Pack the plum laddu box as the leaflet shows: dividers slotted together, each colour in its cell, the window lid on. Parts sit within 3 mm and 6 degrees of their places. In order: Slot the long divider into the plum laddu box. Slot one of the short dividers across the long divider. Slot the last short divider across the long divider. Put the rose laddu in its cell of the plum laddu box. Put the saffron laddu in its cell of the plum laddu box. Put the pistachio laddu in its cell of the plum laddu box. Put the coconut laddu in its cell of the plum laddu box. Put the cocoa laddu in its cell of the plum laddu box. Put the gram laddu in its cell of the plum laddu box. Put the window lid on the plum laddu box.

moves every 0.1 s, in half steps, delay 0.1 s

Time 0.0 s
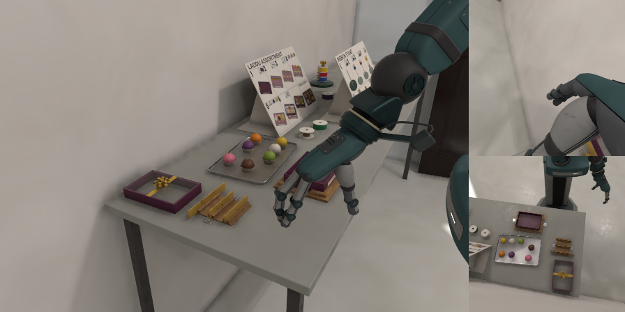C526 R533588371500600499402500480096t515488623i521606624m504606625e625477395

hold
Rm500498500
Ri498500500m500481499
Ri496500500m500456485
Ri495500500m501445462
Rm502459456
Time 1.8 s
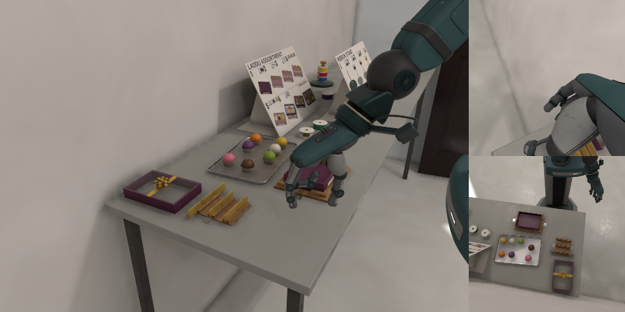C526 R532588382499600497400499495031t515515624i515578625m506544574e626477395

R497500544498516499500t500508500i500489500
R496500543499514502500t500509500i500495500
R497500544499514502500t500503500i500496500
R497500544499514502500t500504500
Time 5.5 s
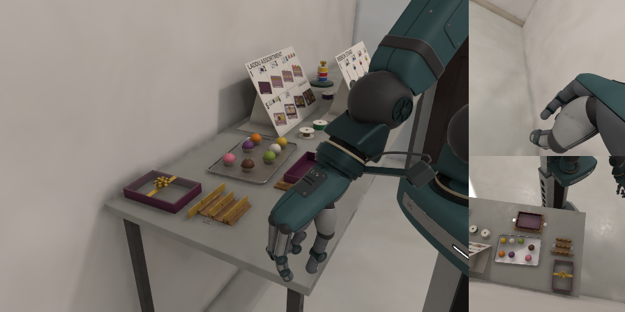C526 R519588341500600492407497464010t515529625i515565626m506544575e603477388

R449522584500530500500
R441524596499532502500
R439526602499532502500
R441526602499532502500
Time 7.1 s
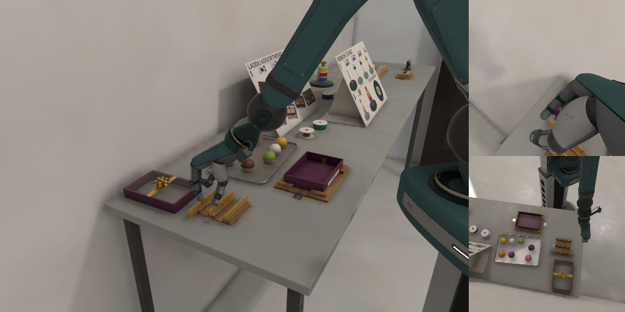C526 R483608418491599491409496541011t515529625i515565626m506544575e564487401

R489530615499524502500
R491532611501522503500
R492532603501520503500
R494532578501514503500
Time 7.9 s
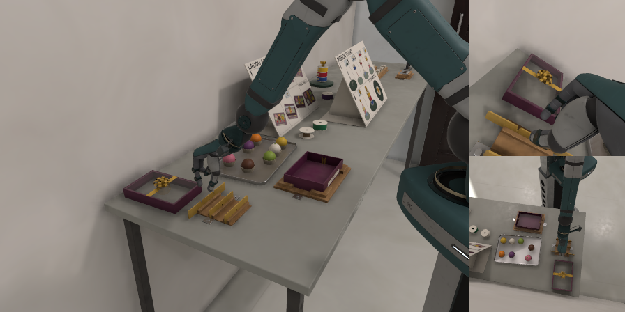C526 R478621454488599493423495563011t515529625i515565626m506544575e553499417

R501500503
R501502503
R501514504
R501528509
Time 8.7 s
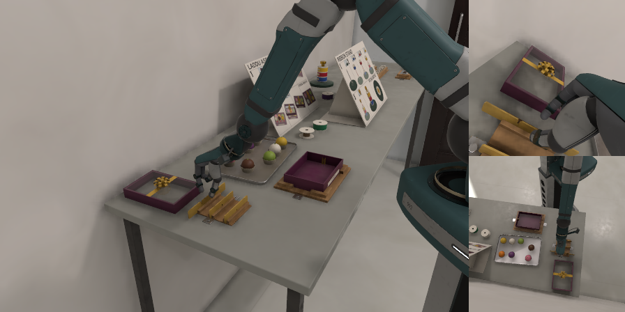C526 R478628456488599494423495564011t515529625i515565626m506544575e550504420

R502514501
hold
hold
R500500500t500506500i500495500
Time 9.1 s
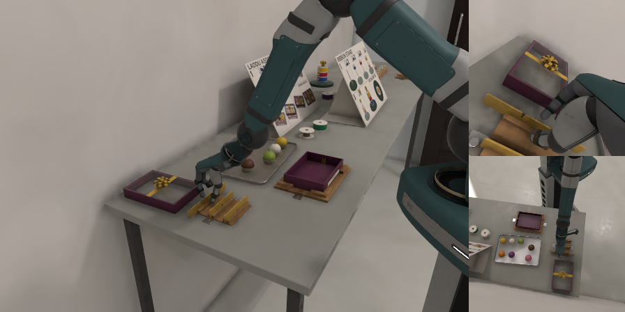C526 R479632457488599494423495564011t515529625i515565626m506544575e548506421

hold
Rt500506500i500494500
Rt500506500i501494500
Rt500506500i501494500
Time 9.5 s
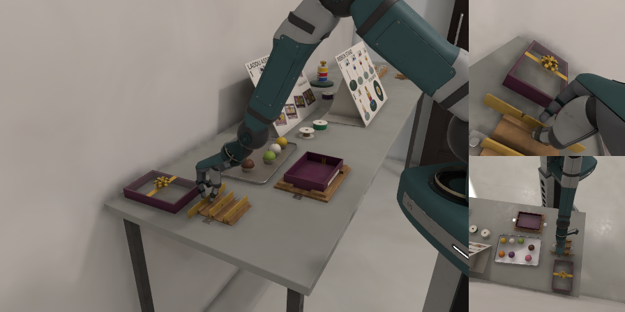C526 R479632457488599494423495564003t515534625i516559626m506544575e548506421

R499502502500500500500t500506500i501494500
Rt500503499i500495499
R499502502t500505498i500496498m500500499
Rt501508497i501495497m500500497
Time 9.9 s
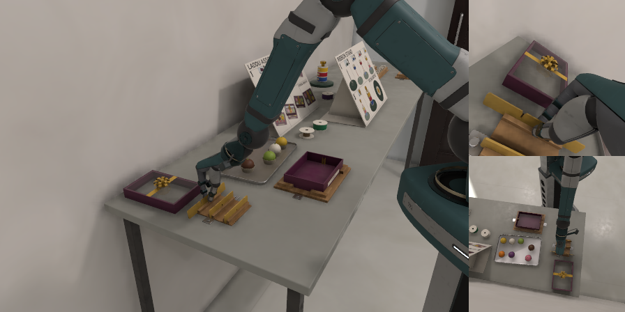C526 R479632457488599494423495564000t515537625i516552625m506544575e548506421

hold
Rt500509497m500500497
Rm500500497
Ri500497500m500500497
R497498501t500508498m500500497
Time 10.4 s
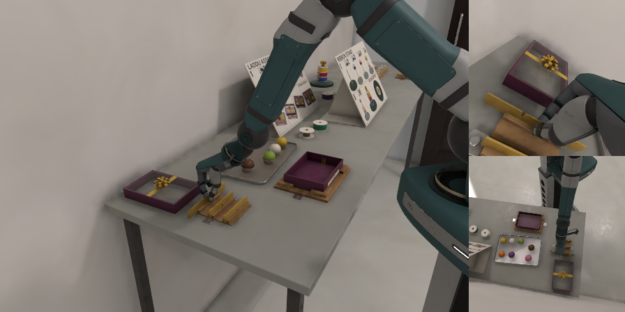C526 R479632456488599494423495564000t515537624i517551624m506544570e548506421

R497486501m500500497
R499468504m500500497
R501446504i501495498m500500497
R506434508500502500500m500501498
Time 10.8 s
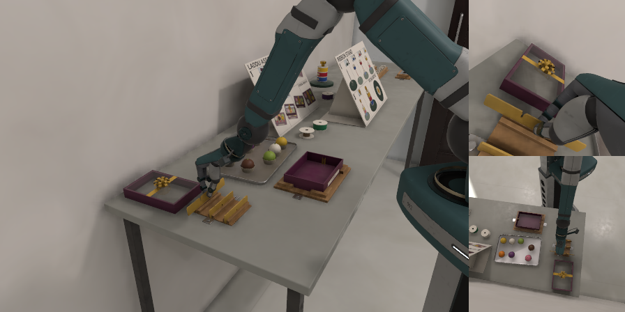C526 R478629457488599494423495564000t515539624i516552625m506544567e550504421

R522434529500508500500
R538442554500514500500t501506498i501494498
R550464575500518500500
R556488583501520498500
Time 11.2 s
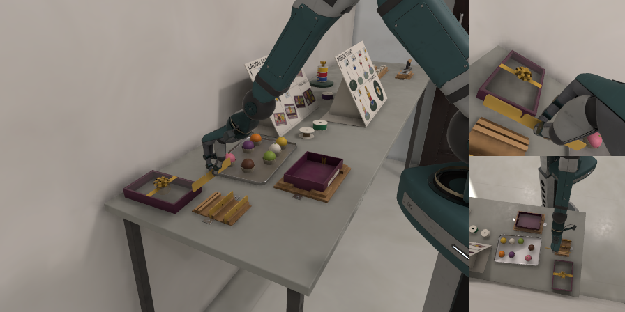C526 R484614465487599495428494569000t515540624i517552625m506545565e558496419

R558498588501520498500
R561500591500522500500
R563500592500522500500
R562500589500520500500
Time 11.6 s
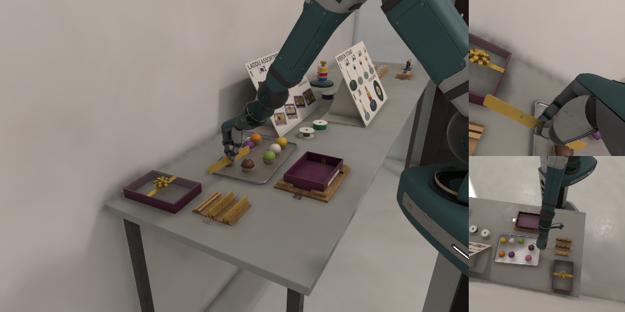C526 R496614483486599496440495579000t515540624i517552625m506545565e564496425

R561500587501520498500
R556500581500518500500
R546500563500514500500
R532500543502508501500
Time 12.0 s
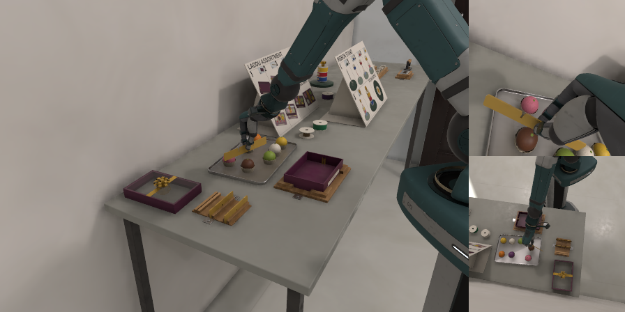C526 R507614500486599498451495587000t515540624i517552625m506545565e568497431

R517500523503504499500
hold
R503500503
hold
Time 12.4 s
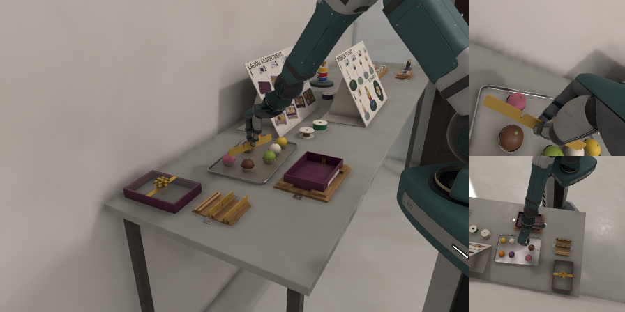C526 R510614504487599499453495588000t515540624i517552625m506545565e569498434

B499500501
B495500504
B486500509
Rt502505499 B475500515
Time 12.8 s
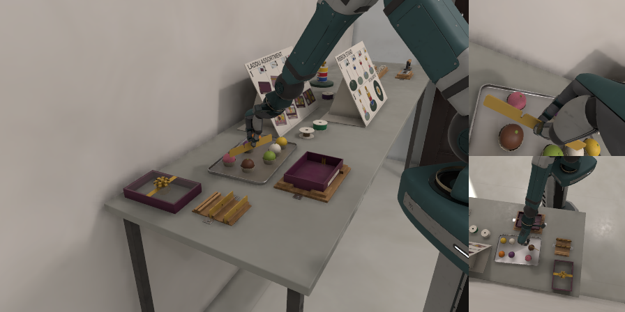C526 R511614503487599499453495588000t515540624i517552625m506545565e570498434

B464499521
R503498499 B455499527
B447499532
B441498536
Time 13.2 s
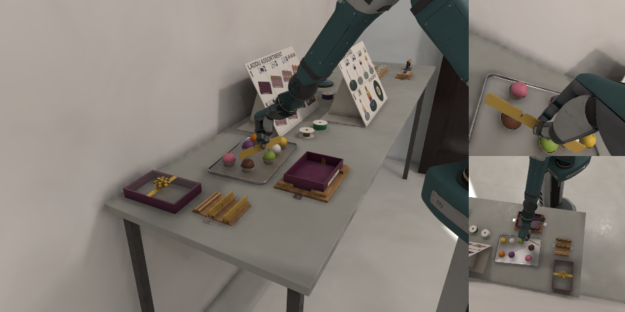C526 R519614500487599498447495585000t515539625i517552625m506545565e581498434

R500500500 B436498540
R498500499500500500500 B432497540
B430497541
B431497541
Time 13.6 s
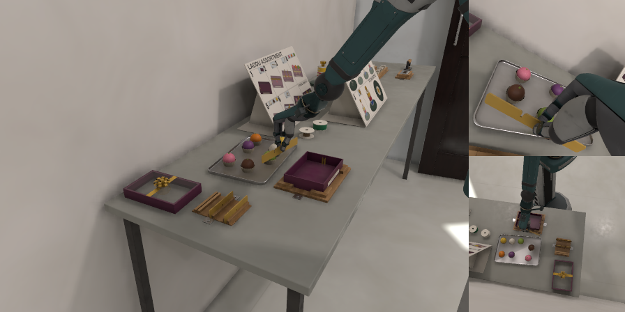C526 R534614494487599496437495578000t515539625i517552625m506545565e602498436

B432497540
B436498538
B441498534
B447498531
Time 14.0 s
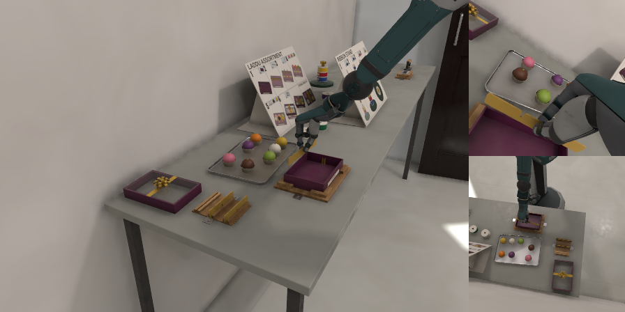C526 R550614491487599495429495570000t515539625i517552625m506545565e624498441

B455499527
B465499520
B475499516
R498500499 B485499509
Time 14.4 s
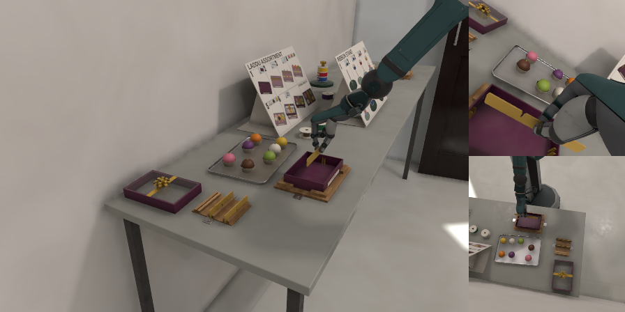C526 R559614490488599494424495564000t515539625i517552625m506545565e639498446

R500500500
hold
hold
R500500500
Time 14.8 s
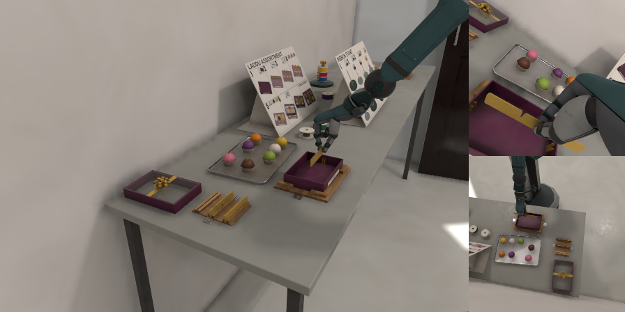C526 R561614490488599494423495564000t515539625i517552625m506545565e642498448

hold
hold
R486510491500502506500 B500500500
R476520485500504513500
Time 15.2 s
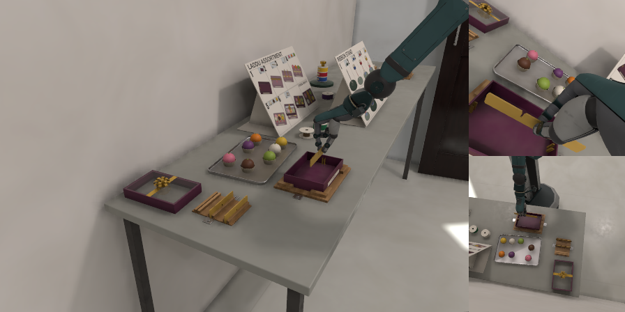C526 R561614490488599494423494564000t515539625i517552625m506545565e642498448

R479534486499504510500
R488538492500502506500
R495526496
hold
